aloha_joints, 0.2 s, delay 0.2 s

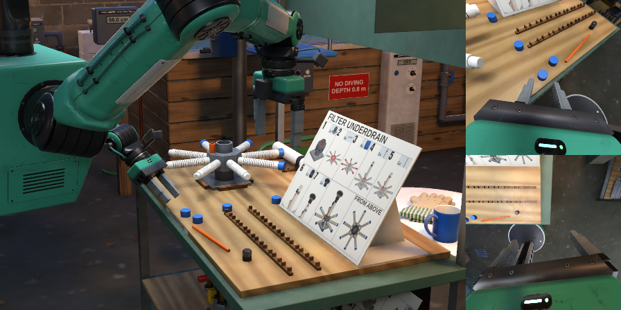R joints -17 128 25 118 -57 76 -142, 459 -350 355, 0 0 -100, 0 -100 0, 110. L joints 55 66 -86 128 -127 30 12, 472 162 71, 39 -63 -67, -85 -53 1, 40. Torso joints 696. Base. Camera -312 -1423 698, 51 82 -28, 85 -53 -1
[0.964, 1.157, -1.501, 2.231, -2.224, 0.519, 0.218, 0.36, -0.301, 2.226, 0.434, 2.068, -0.987, 1.334, -2.473, 1.00, 0.696, 0.000, 0.000, 0.000]

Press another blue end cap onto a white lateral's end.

[0.936, 1.154, -1.499, 2.220, -2.254, 0.469, 0.215, 0.36, -0.301, 2.227, 0.434, 2.068, -0.987, 1.333, -2.473, 1.00, 0.696, 0.000, 0.000, 0.001]
